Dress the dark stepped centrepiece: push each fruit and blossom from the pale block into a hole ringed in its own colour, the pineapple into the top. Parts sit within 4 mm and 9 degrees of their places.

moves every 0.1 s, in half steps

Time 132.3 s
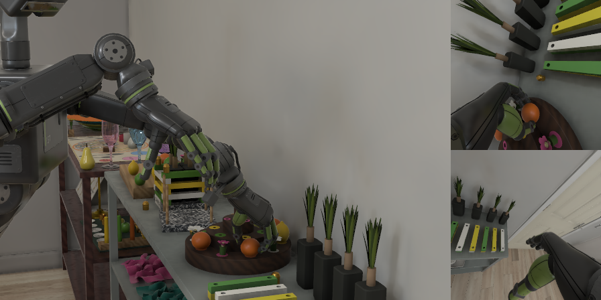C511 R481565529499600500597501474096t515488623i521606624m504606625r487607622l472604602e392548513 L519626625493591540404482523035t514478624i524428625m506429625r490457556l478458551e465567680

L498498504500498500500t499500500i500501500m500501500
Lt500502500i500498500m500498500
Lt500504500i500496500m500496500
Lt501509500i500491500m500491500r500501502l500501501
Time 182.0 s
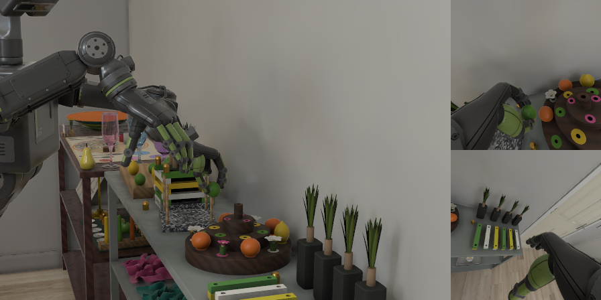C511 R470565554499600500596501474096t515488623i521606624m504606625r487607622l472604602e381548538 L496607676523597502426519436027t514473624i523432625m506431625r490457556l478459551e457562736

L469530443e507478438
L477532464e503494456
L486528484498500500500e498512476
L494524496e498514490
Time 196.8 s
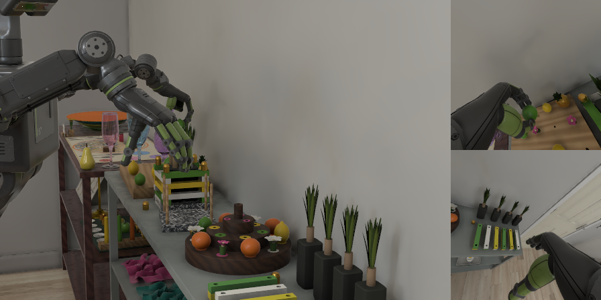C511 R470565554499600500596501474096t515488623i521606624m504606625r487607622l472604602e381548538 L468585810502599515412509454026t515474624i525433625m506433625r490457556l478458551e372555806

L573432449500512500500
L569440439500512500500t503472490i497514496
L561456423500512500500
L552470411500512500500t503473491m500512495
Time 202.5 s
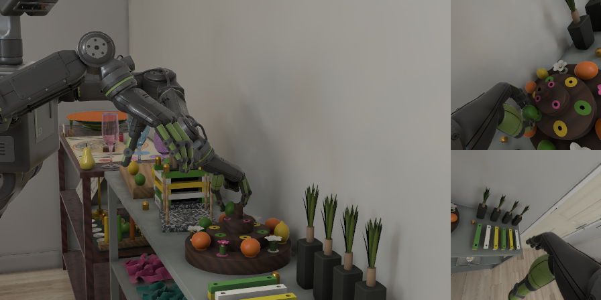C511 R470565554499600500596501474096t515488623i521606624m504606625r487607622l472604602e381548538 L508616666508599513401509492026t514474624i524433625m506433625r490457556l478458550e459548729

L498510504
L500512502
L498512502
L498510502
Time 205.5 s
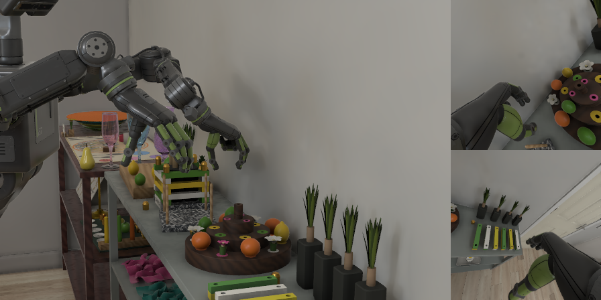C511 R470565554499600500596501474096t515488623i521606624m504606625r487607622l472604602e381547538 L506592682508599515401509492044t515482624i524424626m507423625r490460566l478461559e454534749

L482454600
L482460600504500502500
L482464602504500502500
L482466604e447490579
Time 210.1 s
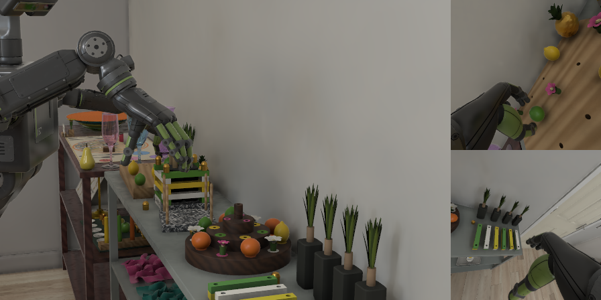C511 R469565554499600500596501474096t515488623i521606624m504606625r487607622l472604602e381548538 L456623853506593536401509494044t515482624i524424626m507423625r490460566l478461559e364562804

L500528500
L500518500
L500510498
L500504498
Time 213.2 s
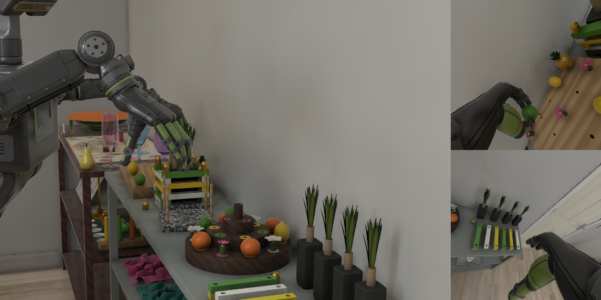C511 R469565554499600500596501474096t515488623i521606624m504606625r487607622l472604602e381547538 L463600837512593535401509511027t515474624i524432625m506432625r490458556l478458551e362562803

L531434417500522500500t502476492
L531436415500524502500t502473491i498514496m499512495
L534440413498524502500t503472490i498516495m499514495
L536442411498522500500t503471490e534490507
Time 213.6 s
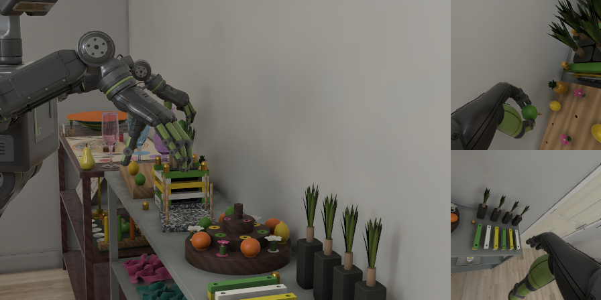C511 R469565554499600500596501474096t515488623i521606624m504606625r487607622l472604602e381548538 L470586819518593533404508528027t515474624i525433625m506432625r490457556l478458551e366558804

L536442411498522500500
L534442411500522500500
L534446411500522500500
L536446409498522500500t503472490i497515495m500513495
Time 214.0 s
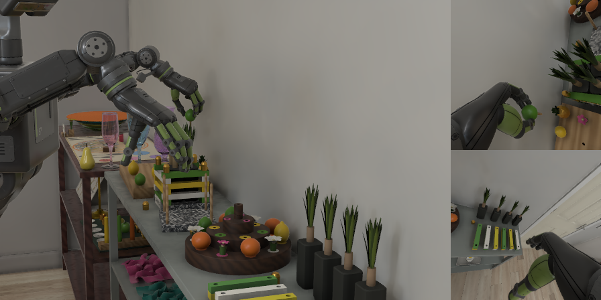C511 R469565554499600500596501474096t515488623i521606624m504606625r487607622l472604602e381548538 L478575799523593529410508543026t515474624i525433625m506432625r490457556l478458551e375554806

L536448409498522500500t502473490
L536452409500522500500
L536460405500522500500
L536468403500520500500
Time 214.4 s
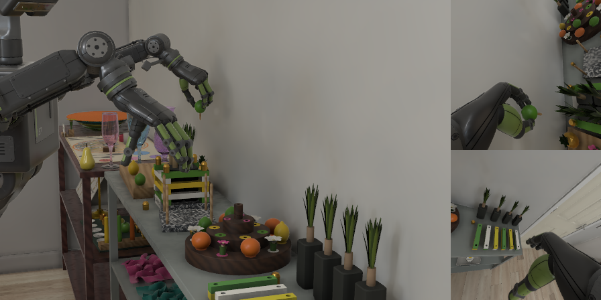C511 R470565554499600500596501474096t515488623i521606624m504606625r487607622l472604602e381548538 L486565779527593525418508557027t514474624i524433625m506432625r490457556l478458551e387547806

L534482399498520498500
L534494397498522498500t503471490e556462485
L530504396500522500500e558464483
L528504398500520500500e560468479
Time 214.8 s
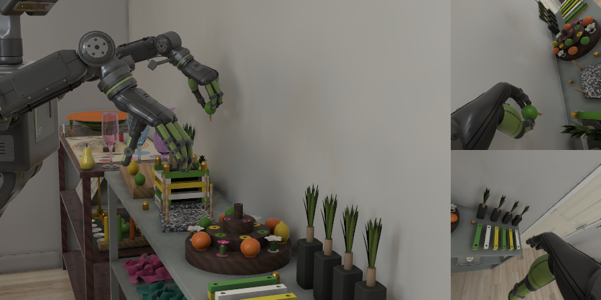C511 R470565554499600500596501474096t515488623i521606624m504606625r487607622l472604602e381547538 L494564757530593521428508569027t514474624i524433625m506432625r490457556l478458551e400540803

L528510394498520500500
L530508394498520498500t503472490
L528508396500520498500
L528508396500520500500t503473491i498514496e569476459
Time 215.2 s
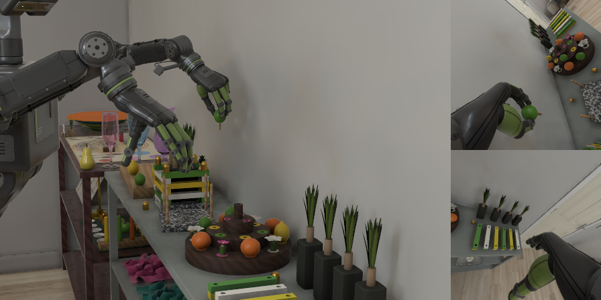C511 R470565554499600500596501474096t515488623i521606624m504606625r487607622l472604602e381547538 L501567734533593516439508579027t514474624i524433625m506432625r490457556l478458551e414534797

L528508396498520500500e567472453
L526508398498520500500
L526508396500520498500
L528510396500520498500
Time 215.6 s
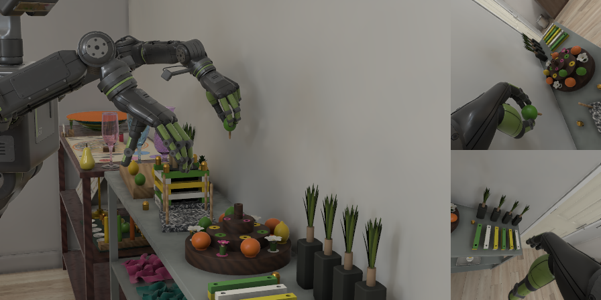C511 R470565554499600500596501474096t515488623i521606624m504606625r487607622l472604602e381547538 L508569711535593511452508587027t514474624i524433625m506432625r490457556l478458551e429530785

L528514398498518500500
L528516398498518500500e561498429
L528518400498518498500e557502425
L526522400500520498500e553510423
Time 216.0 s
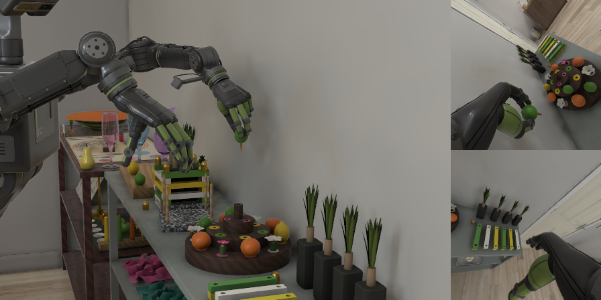C511 R470565554499600500596501474096t515488623i521606624m504606625r487607622l472604602e381547538 L515573688536593506464508593027t514474624i524433625m506432625r490457556l478458551e443529770

L526526400500520498500e551518417
L526528400498518498500e547524415
L526536406498516500500e542530413
L526542406498518500500
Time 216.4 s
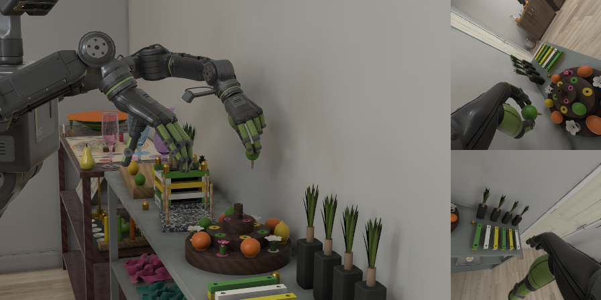C511 R470565554499600500596501474096t515488623i521606624m504606625r487607622l472604602e380547538 L521580667536593501477508597027t514474624i524433625m506432625r490457556l478458551e453534752

L524554412500518498500
L519562420500518498500
L515570438498516498500
L511574456498514498500
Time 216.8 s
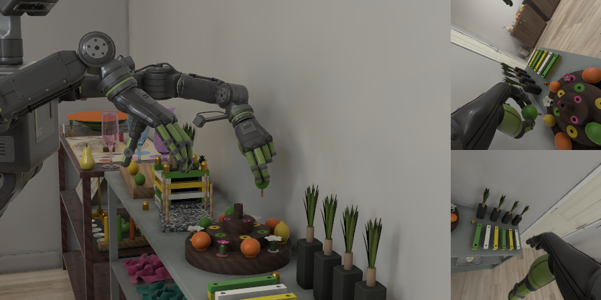C511 R470565554499600500596501474096t515488623i521606624m504606625r487607622l472604602e381547538 L526595650536593496490508599027t514474624i524433625m506432625r490457556l478458551e458546734

L506566476500510498500
L500556490e498534476
L498538498e498520488
L498526502e500516490
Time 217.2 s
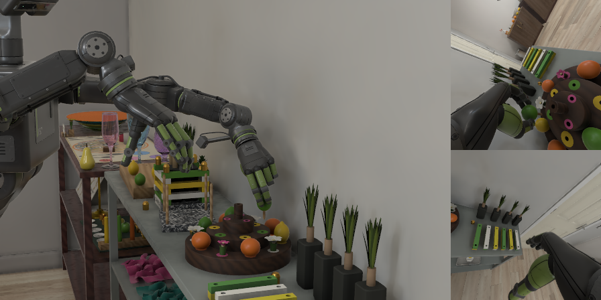C511 R470565554499600500596501474096t515488623i521606624m504606625r487607622l472604602e380547538 L527606648536593495493508599027t514474624i524433625m506432625r490457556l478458551e458554728

L498516502e498514494
L498510502498500500500e500508494
hold
hold
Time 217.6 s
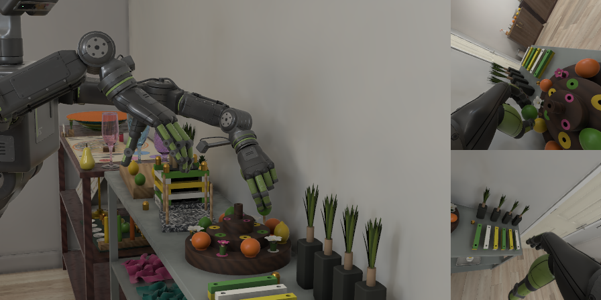C511 R470565554499600500596501474096t515488623i521606624m504606625r487607622l472604602e380547538 L527608647536593494493509599027t514474624i524433625m506432625r490457556l478458551e458556728

hold
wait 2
L496496506
hold
hold
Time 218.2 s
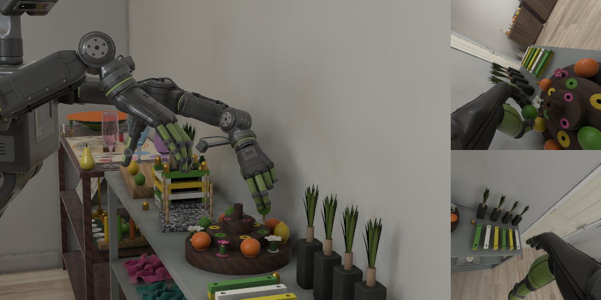C511 R470565554499600500596501474096t515488623i521606624m504606625r487607622l472604602e380547538 L527608648536593494493509599027t514474624i524433625m506432625r490457556l478458551e458556729

L496498502
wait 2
L496500502
L496506500
L496508500
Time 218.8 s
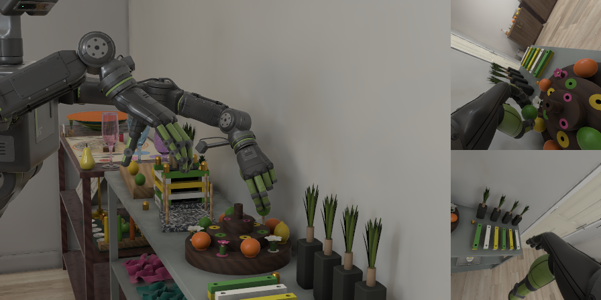C511 R470565554499600500596501474096t515488623i521606624m504606625r487607622l472604602e380547538 L526609648536593494493509599027t514474624i524433625m506432625r490457556l478458551e458556729

L496508498
L496508500
L496510500
L498508502
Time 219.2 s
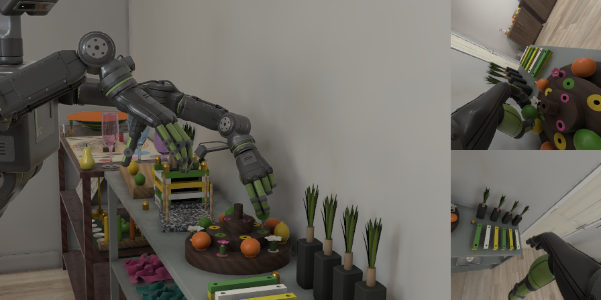C511 R470565554499600500596501474096t515488623i521606624m504606625r487607622l472604602e380547538 L526612647536593494493509599027t514474624i524433625m506432625r490457556l478458551e458558728

L498508502t503474491m500512495
L498508502
L496510502
L496508502
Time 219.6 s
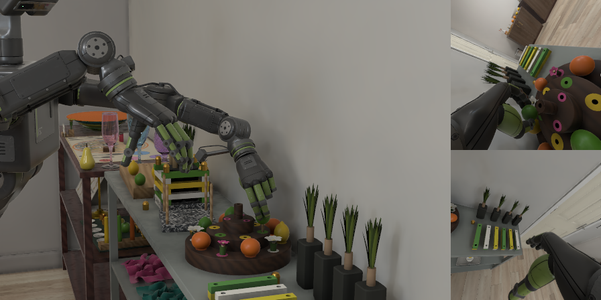C511 R470565554499600500596501474096t515488623i521606624m504606625r487607622l472604602e380547538 L526614647536593494493509599027t515474624i524433625m506432625r490457556l478458551e458559728

L498508504
L498510504
L498512502
L498512500
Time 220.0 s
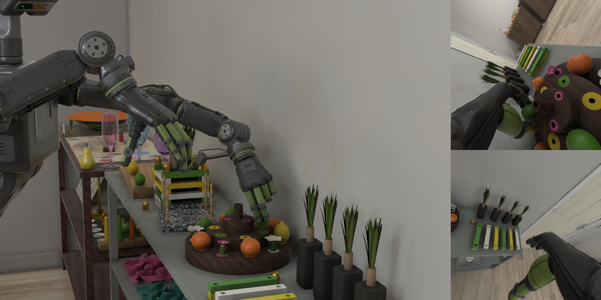C511 R470565554499600500596501474096t515488623i521606624m504606625r487607622l472604602e380547538 L526616647536593494493509599027t515474624i524433625m506432625r490457556l478458551e458561728

L498512502
L498510502
L498510502
L498510502
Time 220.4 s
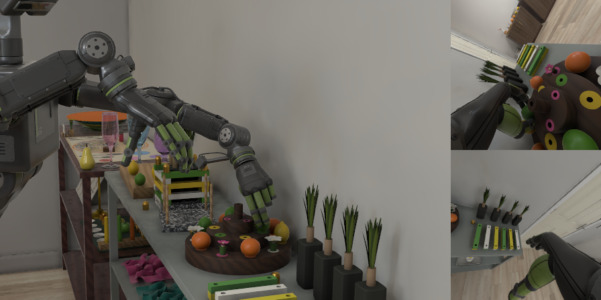C511 R470565554499600500596501474096t515488623i521606624m504606625r487607622l472604602e381547538 L526619647536593495493508599027t515474624i524433625m506432625r490457556l478458551e458562727

L498512502
L498512502
L498498502t503472490i497515495
hold
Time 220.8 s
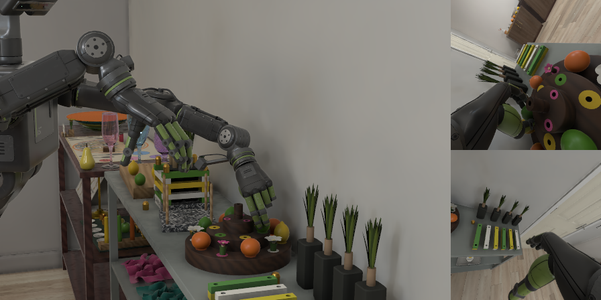C511 R469565554499600500596501474096t515488623i521606624m504606625r487607622l472604602e381547538 L526619647537593494493509599027t514474624i524433625m506432625r490457556l478458551e457563727

hold
hold
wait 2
Lt503476492i498513496m500511496
Lt501490498i499505499m500505499
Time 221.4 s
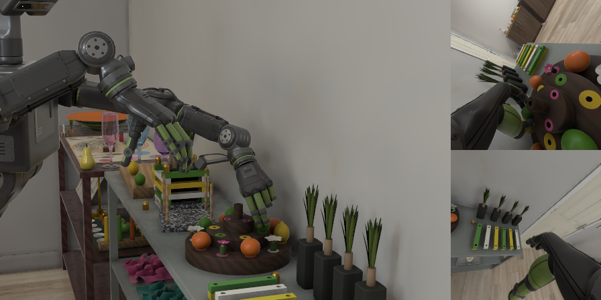C511 R470565554499600500596501474096t515488623i521606624m504606625r487607622l472604602e381547538 L526619647536593495493508599027t514474624i523433625m506432625r490457556l478458551e457563727

L496498502500498500500t500501500i500499500m500499500
Lt500503500i500497500m500497500
L498498502t500504500i500495500m500495500
L498496502t501508500i500492500m500492500r500501504l501502502
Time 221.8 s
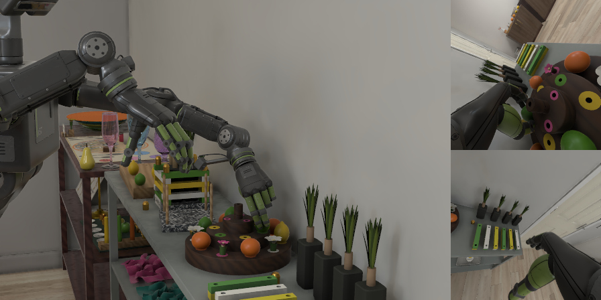C511 R470565554499600500596501474096t515488623i521606624m504606625r487607622l472604602e380547538 L526619647536593495492508599032t514477624i523430625m506430625r490457556l478458551e457562727

L498486502i500494500l500501503
L498476502t501504500m500498500r500502507l501502505
L498464502r500500504l500501503
L498454504t500499500m500501500r500499503
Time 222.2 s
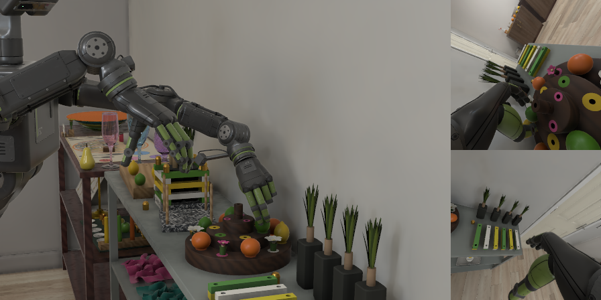C511 R470565554499600500596501474096t515488623i521606624m504606625r487607622l472604602e380547538 L526615647536593495492508599045t515483624i523423625m506424625r490459562l478460556e458560728

L490442514r500500502l500500502
L480434528500498500500r500500502
L463436553500494502500e497444572
Re498496500 L449444573498492502500r500501501l500500502e488444594
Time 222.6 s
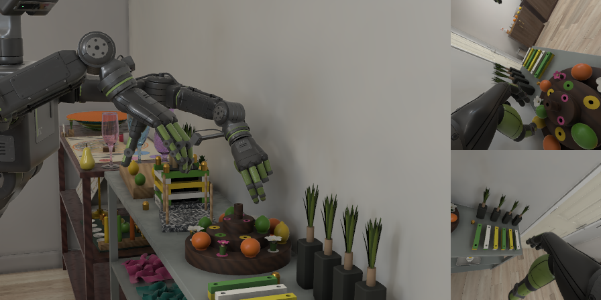C511 R470565554499600500596501474096t515488623i521606624m504606625r487607622l472604602e380547538 L523604651536593495491508599044t515483624i523423625m506424625r490458564l478460557e458551738

L441452583498492502500e478450600
L436464587498492504500r500501501
L436468587498492504500l501501501
L436472589500490504500
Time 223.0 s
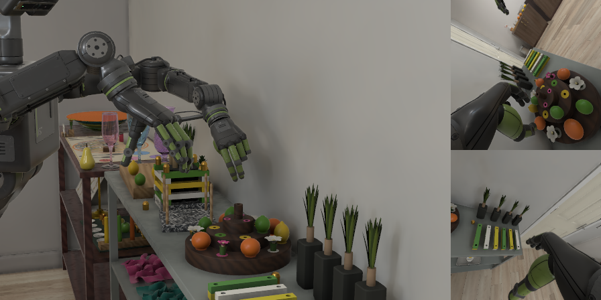C511 R470565554499600500596501474096t515488623i521606624m504606625r487607622l472604602e380547538 L509594671535593496484510598044t515483624i523423625m506424625r490460566l478460559e451542760

L436478591500490504500
L436480591498490504500e443484583
L436482591498488504500e433486585
L436484591498488504500
